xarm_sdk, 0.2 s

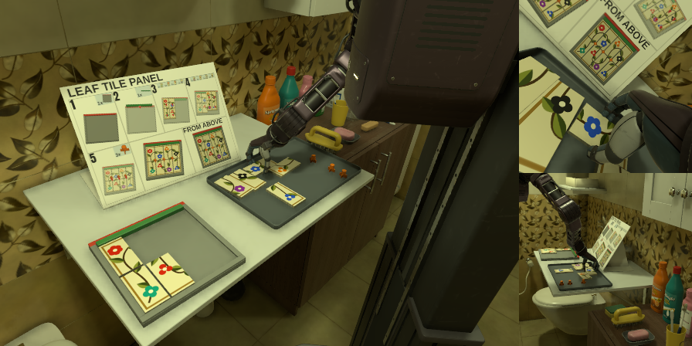R 261 -385 16, 0 0 -100, 73 -68 0, 45, tips 13 10 104, 20 68 105, 6 69 105, -8 34 50, -18 33 45. Base. Camera 229 502 577, 3 -83 -55, -100 -7 5
arm.set_servo_cartesian([260.6, -384.9, 16.0, 179.9, 0.1, 46.9])
arm.set_gripper_position(478)
arm.move_thumb(12.5, 10.2, 104.4)
arm.move_index(19.7, 67.6, 105.1)
arm.move_middle(5.6, 68.6, 105.1)
arm.move_ring(-7.8, 33.7, 49.5)
arm.move_little(-17.7, 33.3, 44.7)
base.move(0.0, 0.0, 0.0)

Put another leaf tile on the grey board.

arm.set_servo_cartesian([260.7, -384.7, 21.9, 179.9, 0.1, 46.9])
arm.set_gripper_position(320)
arm.move_thumb(13.5, 26.0, 102.3)
arm.move_index(19.0, 60.3, 104.2)
arm.move_middle(5.6, 61.0, 103.7)
arm.move_ring(-8.3, 34.2, 48.0)
arm.move_little(-17.6, 34.1, 43.7)
base.move(-0.1, 0.0, 0.0)
